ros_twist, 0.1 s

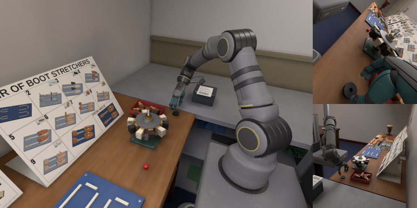R 357 -251 52, 0 0 -100, 27 96 0, 43, tips 12 12 104, 20 67 106, 5 67 105. Base. Camera 209 430 486, 30 -80 -53, -92 -38 6

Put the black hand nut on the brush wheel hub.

twist: {linear: {x: 0.003, y: 0.002, z: -0.098}, angular: {x: 0.00, y: 0.00, z: 0.00}}
gripper: {position: 0.043}
thumb: {thumb_x: 0.000, thumb_y: 0.000, thumb_z: 0.000}
index: {index_x: 0.000, index_y: 0.000, index_z: 0.000}
middle: {middle_x: 0.000, middle_y: 0.000, middle_z: 0.000}
cmd_vel: {linear: {x: 0.000, y: 0.000}, angular: {z: 0.00}}
